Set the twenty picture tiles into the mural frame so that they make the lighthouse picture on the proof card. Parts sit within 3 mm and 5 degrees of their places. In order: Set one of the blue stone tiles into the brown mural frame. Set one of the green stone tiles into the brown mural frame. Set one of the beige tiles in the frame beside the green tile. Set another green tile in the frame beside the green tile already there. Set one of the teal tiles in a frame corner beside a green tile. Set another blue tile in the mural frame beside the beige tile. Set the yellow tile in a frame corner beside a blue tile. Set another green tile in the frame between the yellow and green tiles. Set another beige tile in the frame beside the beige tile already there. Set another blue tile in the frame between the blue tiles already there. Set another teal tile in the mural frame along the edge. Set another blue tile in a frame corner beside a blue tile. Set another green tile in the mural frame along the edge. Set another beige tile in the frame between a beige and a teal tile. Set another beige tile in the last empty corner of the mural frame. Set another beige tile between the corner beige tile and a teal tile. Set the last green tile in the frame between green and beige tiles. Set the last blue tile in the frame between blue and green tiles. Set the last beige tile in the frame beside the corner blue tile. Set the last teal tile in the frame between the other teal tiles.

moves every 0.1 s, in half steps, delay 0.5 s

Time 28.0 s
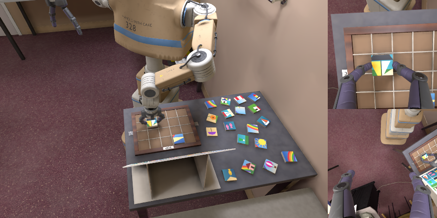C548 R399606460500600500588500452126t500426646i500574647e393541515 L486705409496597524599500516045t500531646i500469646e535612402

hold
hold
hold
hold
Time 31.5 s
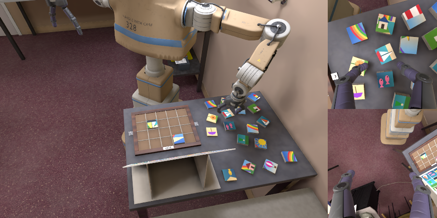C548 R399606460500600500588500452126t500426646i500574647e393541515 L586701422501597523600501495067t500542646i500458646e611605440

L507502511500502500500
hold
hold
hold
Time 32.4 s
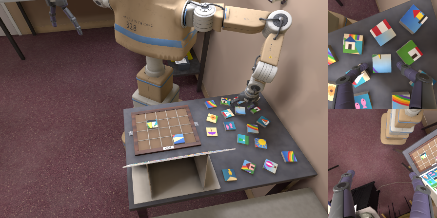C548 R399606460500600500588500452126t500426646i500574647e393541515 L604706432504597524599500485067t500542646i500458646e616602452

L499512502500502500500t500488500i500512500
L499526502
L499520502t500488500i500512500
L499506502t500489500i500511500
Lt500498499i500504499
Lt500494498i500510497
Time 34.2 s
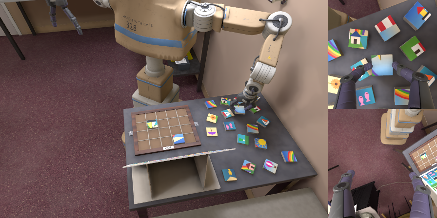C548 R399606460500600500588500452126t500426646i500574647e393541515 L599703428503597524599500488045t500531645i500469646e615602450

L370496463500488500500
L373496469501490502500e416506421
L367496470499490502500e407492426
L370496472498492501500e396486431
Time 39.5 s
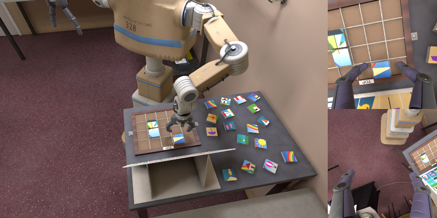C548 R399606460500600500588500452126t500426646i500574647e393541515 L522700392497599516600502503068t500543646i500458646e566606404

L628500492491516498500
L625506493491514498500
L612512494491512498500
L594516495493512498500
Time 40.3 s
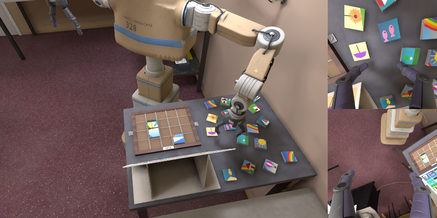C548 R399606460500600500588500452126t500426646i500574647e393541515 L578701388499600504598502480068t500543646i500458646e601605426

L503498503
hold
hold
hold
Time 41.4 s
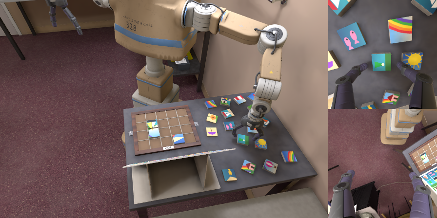C548 R399606460500600500588500452126t500426646i500574647e393541515 L596706386500600500596500474068t500543646i500458646e605606431

L499514502500502500500t500488500i500512500
L499528502
L499520502t500488500i500512500
Lt500489500i500512500
Lt500498500i500504500
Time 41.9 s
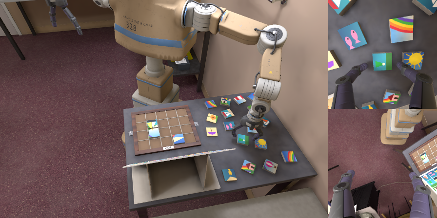C548 R399606460500600500588500452126t500426646i500574647e393541515 L596706386500600500596500474068t500543646i500458646e605606431

Lt500495499i500510498
Lt500491497i500517495
L501496502i500516495
L501486502t500487497i500518496
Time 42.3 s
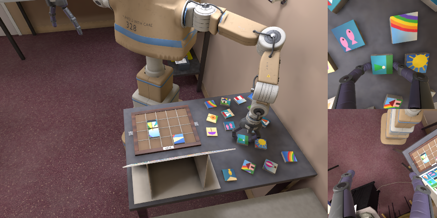C548 R399606460500600500588500452126t500426646i500574647e393541515 L595710386500600500596500473048t500532646i500468646e604607429

L497472503i500517496
L479464508498506501500
L455462510500512500500
L428464516500518500500
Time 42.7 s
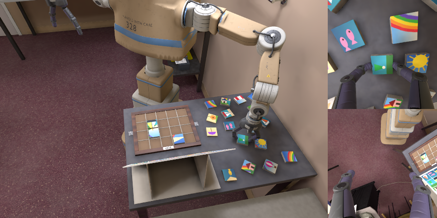C548 R399606460500600500588500452126t500426646i500574647e393541515 L595710386500600500596500473046t500531646i500469646e604607429

L403468518500524500500
Re505500495 L382478522500532500500e471490462
L368488526500534500500
L364492525500536500500
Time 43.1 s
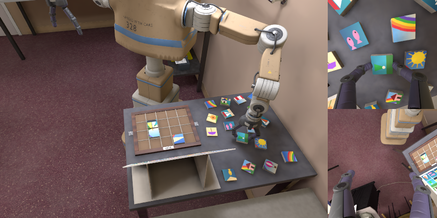C548 R399606460500600500588500452126t500426646i500574647e393541515 L593705387500600500595500470045t500531646i500469646e605606431

L365498529502536501500
L366498526502534501500
L366496526501534502500
L364496527501536502500e392496440
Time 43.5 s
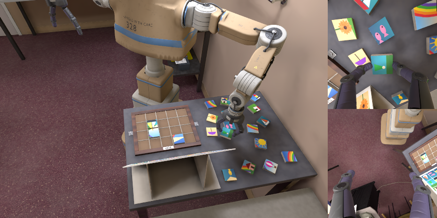C548 R399606460500600500588500452126t500426646i500574647e393541515 L571700390500600499588499452045t500531646i500469646e603605428

L367496528501536502500
L364496527500536500500
L364496527500536500500
L364498527501534502500
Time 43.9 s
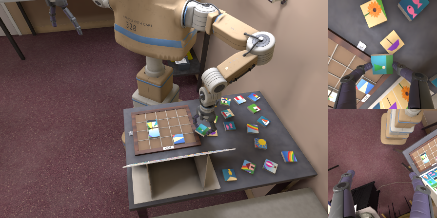C548 R399606460500600500588500452126t500426646i500574647e394541515 L543700395501600500573499431045t500531646i500469646e588604414

L364498527501534502500
L376502526501534502500e374504508
L386506523498532501500
L405510518499526502500
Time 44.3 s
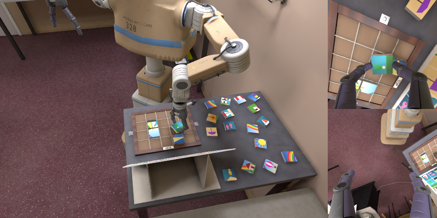C548 R399606460500600500588500452126t500426646i500574647e394541515 L515700400501600500552499415045t500531646i500469646e564604403

L428512516501518502500
L453508511499512502500
L475504507498508501500
L490500503
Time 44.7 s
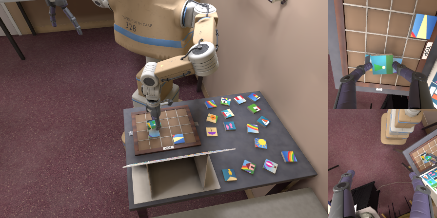C548 R399606460500600500588500452126t500426646i500574647e394541515 L487701404500600500529500404045t500531646i500469646e536605401

hold
hold
hold
hold
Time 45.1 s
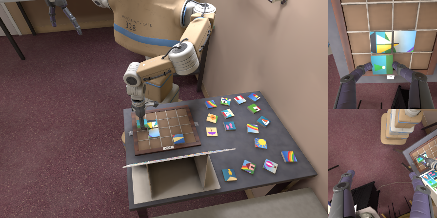C548 R399606460500600500588500452126t500426646i500574647e393540515 L473703407500600500517500402045t500531646i500469646e520607406

L504498501
hold
L504498501
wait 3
L501504502
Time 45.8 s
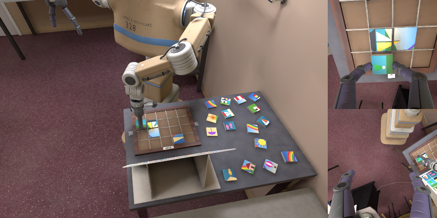C548 R399606460500600500588500452126t500426646i500574647e393540515 L472704407500600500516500401045t500531646i500469646e519607406

L501512502
L501514502
L501510502
L501504502
L502500501
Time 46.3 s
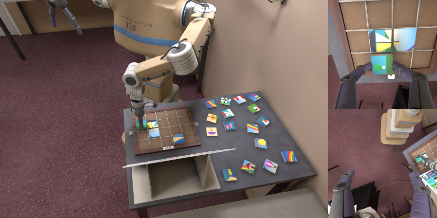C548 R399606460500600500588500452126t500426646i500574647e393541515 L472704407500600500516500401045t500531646i500469646e519607406

hold
L502498501
hold
hold
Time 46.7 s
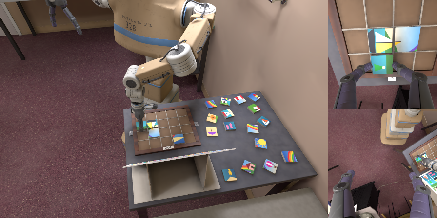C548 R399606460500600500588500452126t500426646i500574647e393541515 L472707407500600500516500401045t500531646i500469646e518610406

hold
L502498501t500494499i500509499
Lt500501500i500501500
L502490501t500502500i500498500
L505480503500498500500t500504500i500496500
L519474503501486502500t500510500i500490500
L538472504503470503500
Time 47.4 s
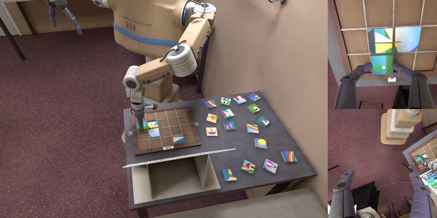C548 R399606460500600500588500452126t500426646i500574647e393541515 L472707407500600500516500401045t500531646i500469647e518610407

L569472504505450503500
L597476505509432504500e605492475
L621484504511418503500
L638492506513408503500
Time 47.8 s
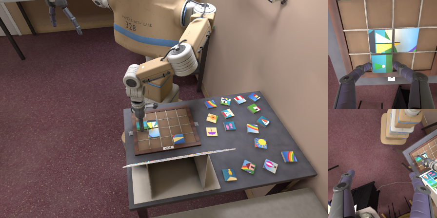C548 R399606460500600500588500452126t500426646i500574647e393541515 L473705407500600500518500402051t500534646i500466647e519609406

L642496504513410501500
L645498506514414498500
L640498505514422498500
L640498505514426498500
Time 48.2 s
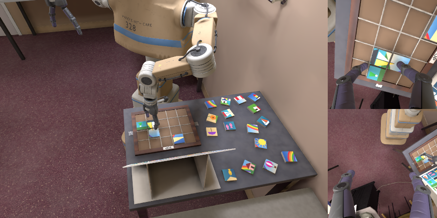C548 R399606460500600500588500452126t500426646i500574647e393540515 L489700407496600503555505417068t500542646i500458647e535607402

L640498505513430496500
L641498507513436496500
L639496507511444495500
L643496506511448495500
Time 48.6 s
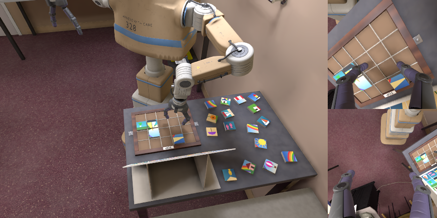C548 R399606460500600500588500452126t500426646i500574647e393540515 L519700409492599509594511468068t500542646i500458647e569608404

L645498506511452495500
L638498506509458495500
L640498505507464496500e532496557
L639498507507468496500e521500546
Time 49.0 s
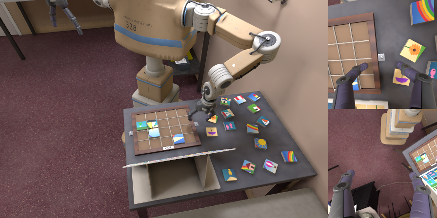C548 R399606460500600500588500452126t500426646i500574647e393541515 L548700410487598513598510517068t500542646i500458647e596607421

L639498507507474496500e511504526
L638500506505480495500
L630506504503486495500
L620512506503490497500
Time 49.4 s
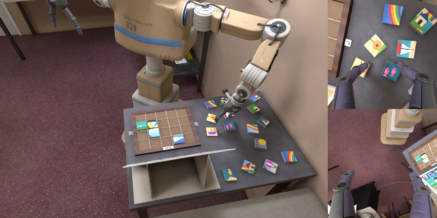C548 R399606460500600500588500452126t500426646i500574647e393541515 L579700411485598516587505550068t500542646i500458647e610604439

L597518505501494498500
L575520502
L551516503499500496500
L530508502
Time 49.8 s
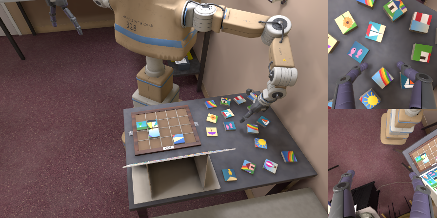C548 R399606460500600500588500452126t500426646i500574647e393541515 L608700412483597517576502565068t500542646i500458647e614604446

L511502503
hold
hold
hold
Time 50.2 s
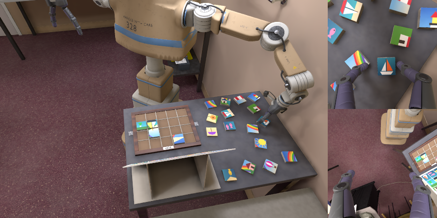C548 R399606460500600500588500452126t500426646i500574647e393541515 L628705413483597518573500568068t500542646i500458647e610606438

L499496502
hold
L499506502t500488500i500512500
L497522503
L497524503t500488500i500512500
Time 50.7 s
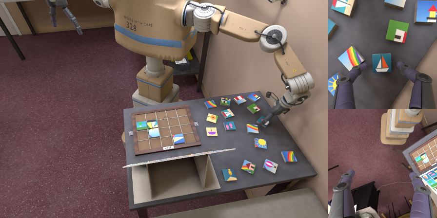C548 R399606460500600500588500452126t500426646i500574647e393541515 L630706413484597518573500568068t500542646i500458647e608608436

L497512503t500489500i500512500
Lt500497499i500505499
Lt500493498i500511497
Lt500489497i500517495
Lt500489497
